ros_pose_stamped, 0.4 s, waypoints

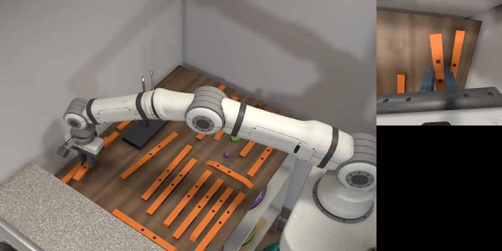R 800 195 64, 6 0 -100, 100 6 6, 19. Base. Camera 106 820 1168, 32 -60 -73, -88 -48 0
pose: {position: {x: 0.7996, y: 0.1954, z: 0.0644}, orientation: {x: 0.686, y: 0.727, z: 0.022, w: 0.023}}
gripper: {position: 0.0188}
base: {forward: 0.0000, left: 0.0000, turn_left: 0.000}

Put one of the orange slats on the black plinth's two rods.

pose: {position: {x: 0.7761, y: 0.1585, z: 0.1244}, orientation: {x: 0.421, y: 0.907, z: 0.009, w: 0.005}}
gripper: {position: 0.0090}
base: {forward: 0.0005, left: 0.0000, turn_left: 0.000}
